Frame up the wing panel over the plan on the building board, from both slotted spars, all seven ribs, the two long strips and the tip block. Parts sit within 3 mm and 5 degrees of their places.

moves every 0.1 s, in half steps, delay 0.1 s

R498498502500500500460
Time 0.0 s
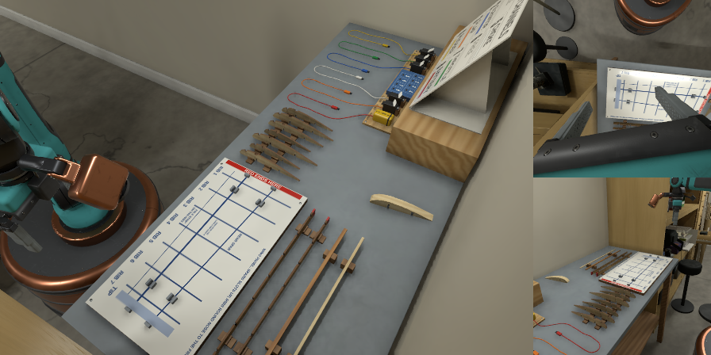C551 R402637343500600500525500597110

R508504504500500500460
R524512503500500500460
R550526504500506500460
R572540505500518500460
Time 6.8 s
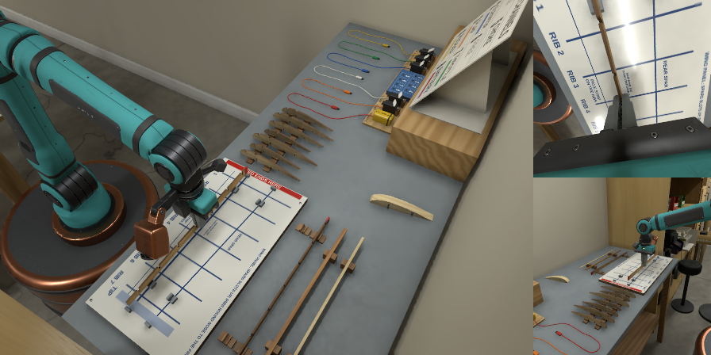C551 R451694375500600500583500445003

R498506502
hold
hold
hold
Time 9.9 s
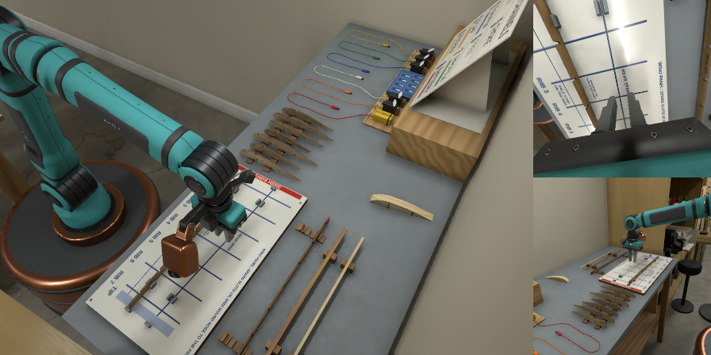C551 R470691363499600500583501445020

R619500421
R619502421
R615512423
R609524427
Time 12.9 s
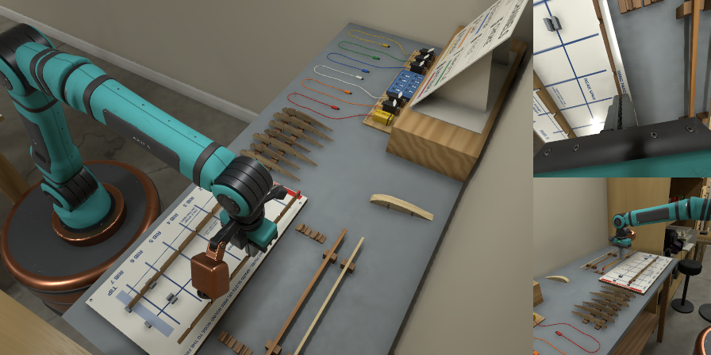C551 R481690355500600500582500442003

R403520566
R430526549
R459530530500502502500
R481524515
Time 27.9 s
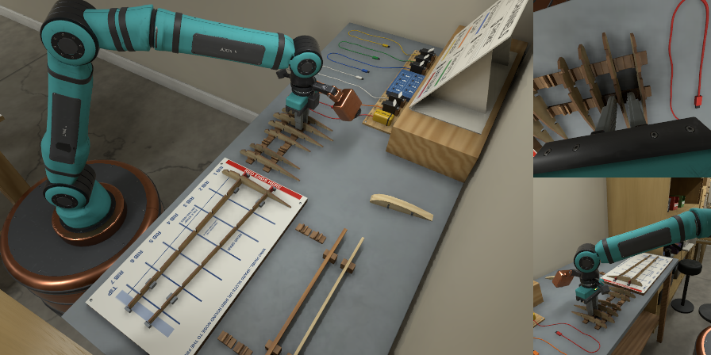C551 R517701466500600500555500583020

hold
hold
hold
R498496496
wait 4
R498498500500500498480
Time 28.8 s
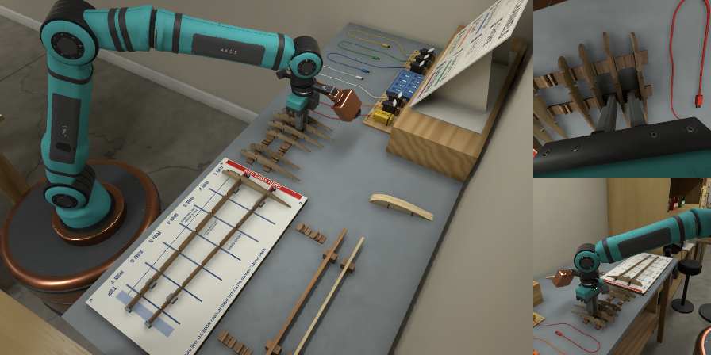C551 R517701465500600500555500583020

hold
hold
hold
R498490500
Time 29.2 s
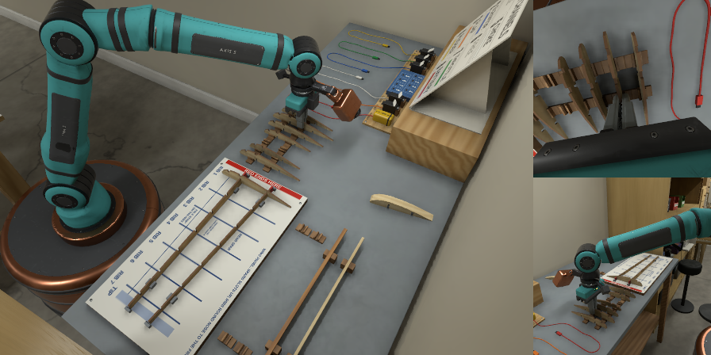C551 R517701465500600500555500583003

R498474498
R494450494
R487422481
R472410457
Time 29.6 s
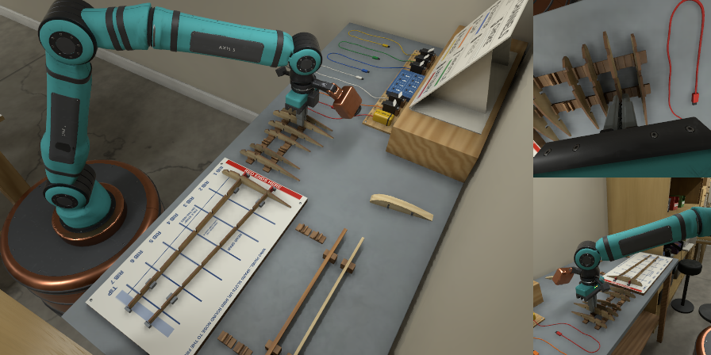C551 R516697465500600500555500583003

R453416426
R435436399
R424460377500500502500
R418478368
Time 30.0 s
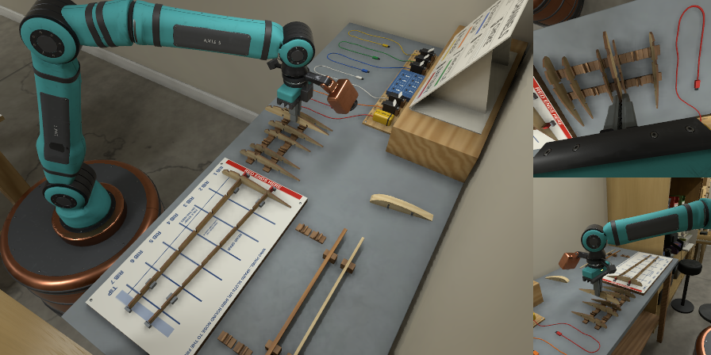C551 R508685452501600500555499583003

R416490364
R416494364
R414496364
R416496364
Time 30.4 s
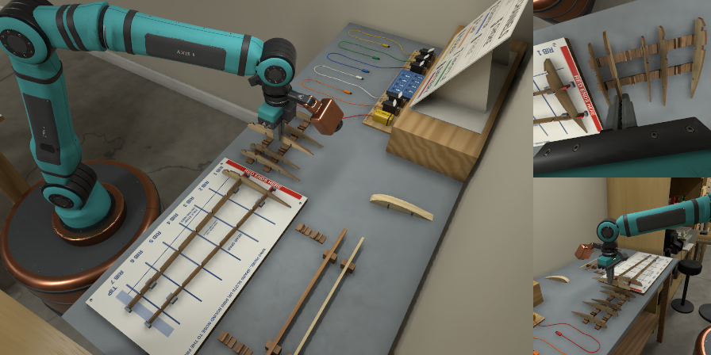C551 R496684431500600501555500583003

R414498364
R414500366
R414502366
R420510371
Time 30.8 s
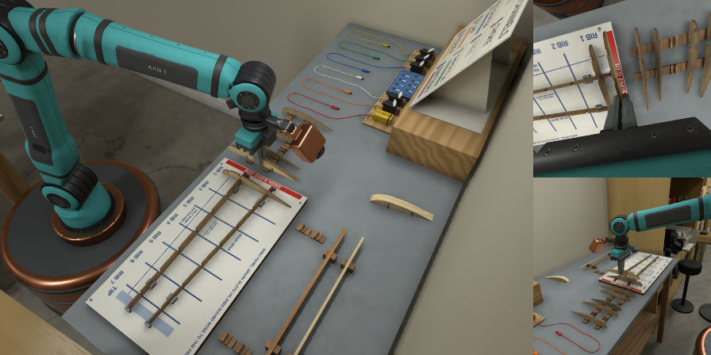C551 R483684410500600501555499583003

R427524383
R444536408
R463540444
R481536473
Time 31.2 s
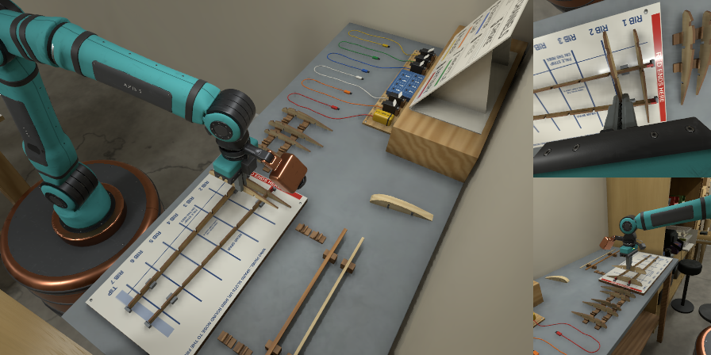C551 R474689394500600500555500583003

R492524490
R496514498500500500500
hold
hold
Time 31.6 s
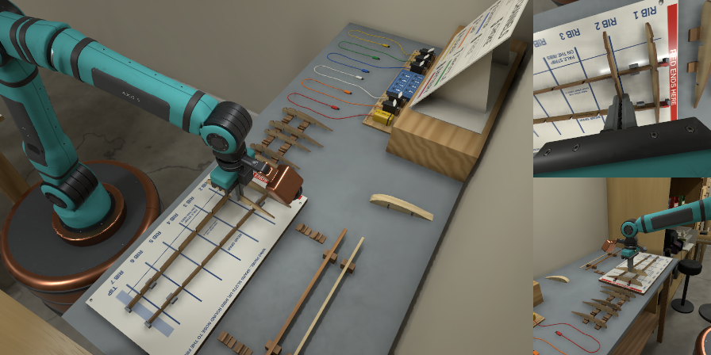C551 R473692393500600500555500583003

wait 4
R500498502
R500498504
hold
hold
hold
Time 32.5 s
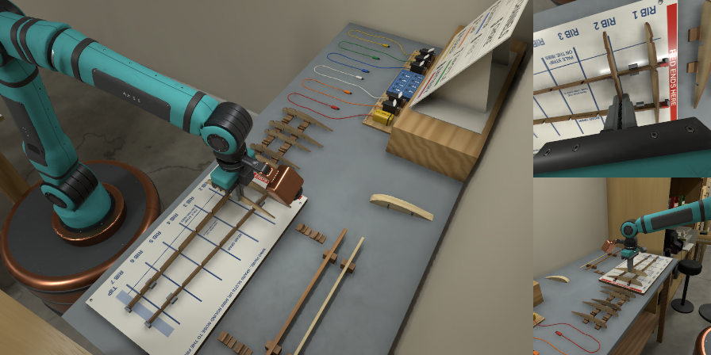C551 R473692393500600500555500583003

hold
R498498500
R498502500
R500508500
R500510500
R500512500
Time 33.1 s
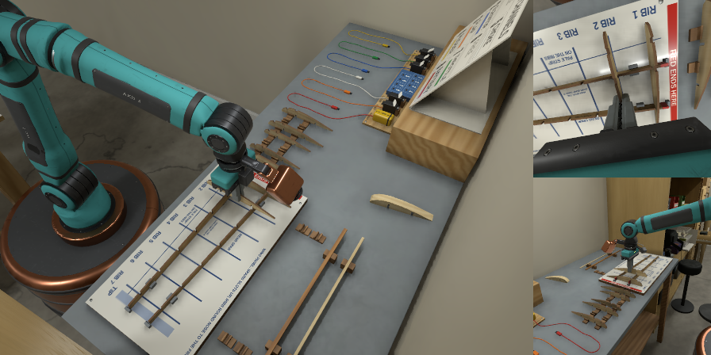C551 R474693393500600500555500583003

R498512500
R498512500
R498512500
R498512500
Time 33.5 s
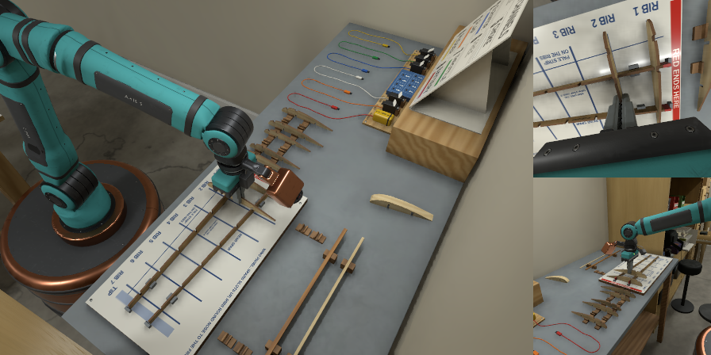C551 R474695393500600500555500583003

R498512502
R498512502
R498512502
R498510500
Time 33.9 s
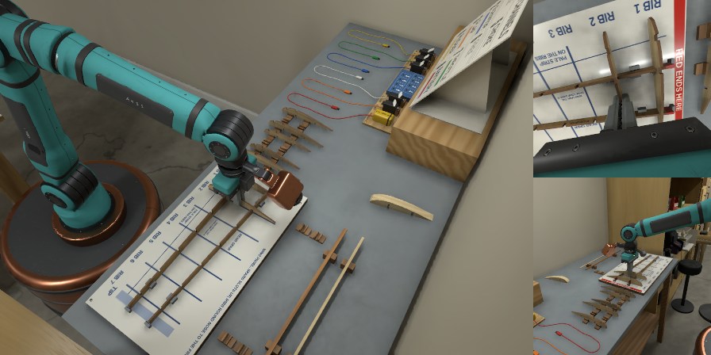C551 R474698393500600500555500583003

hold
hold
hold
R500500502500500500517
hold
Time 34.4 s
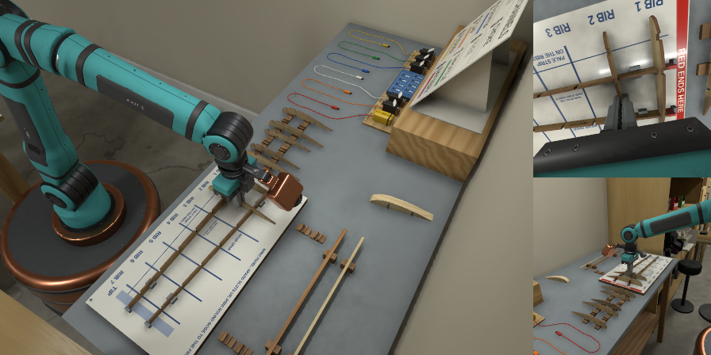C551 R474699393500600500555500583003

hold
R498498500
R498494500
R498480500
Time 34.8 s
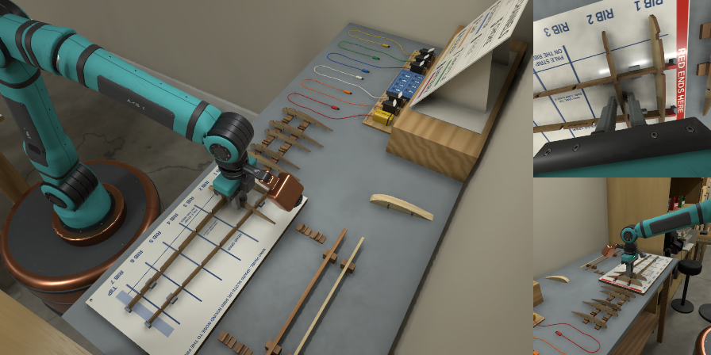C551 R474699393500600500555500583020

R498462504
R509440524
R522426549
R540434582
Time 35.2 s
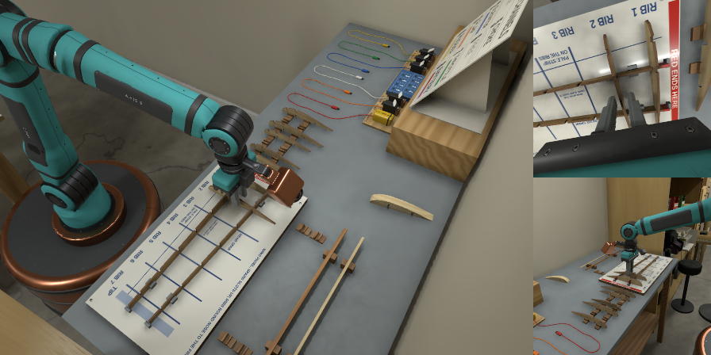C551 R474693394500600500555500583020

R555452610
R564478627
R568496633
R564522625
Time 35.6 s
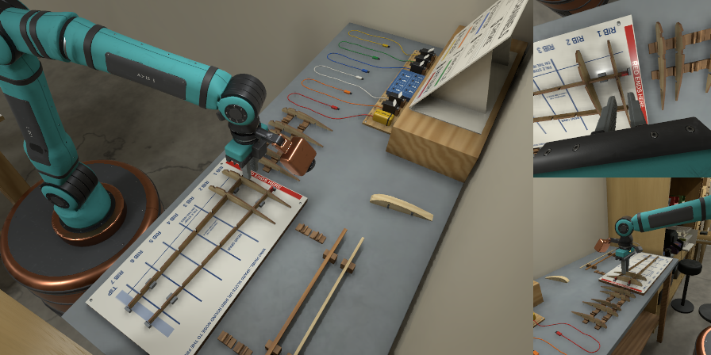C551 R482687410500600500555500583020

R555542612
R540560580
R522564549
R509556522
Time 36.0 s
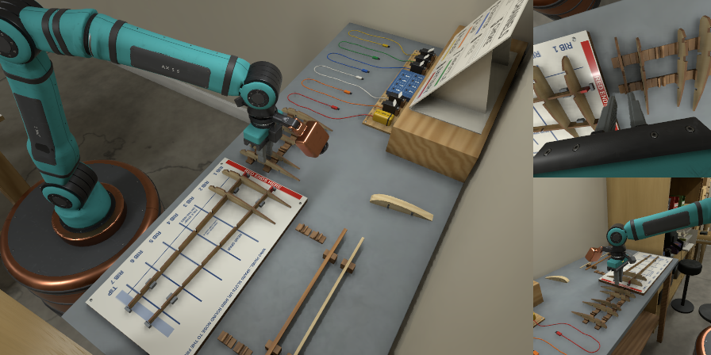C551 R491693427500600500555501584020

R500546506
R498530502
R498518500
hold
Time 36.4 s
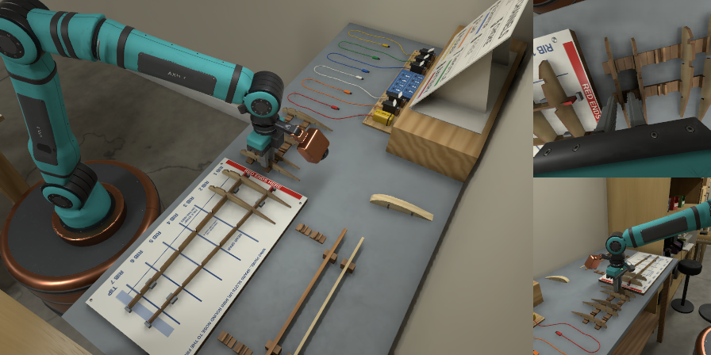C551 R491701428500600500555500583020

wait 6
R498498498
hold
hold
R498496500500500500480
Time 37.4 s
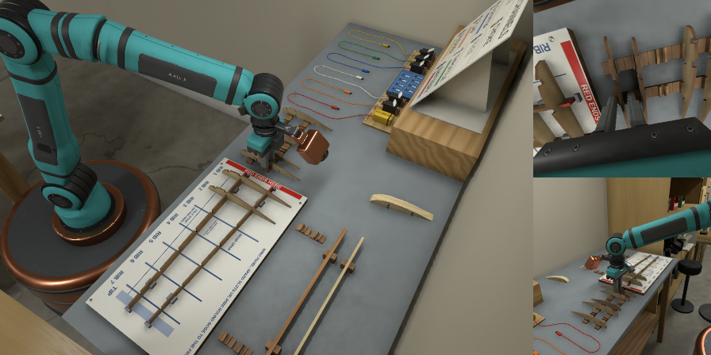C551 R491701428500600500555500583020

hold
hold
R498498500
R498492500
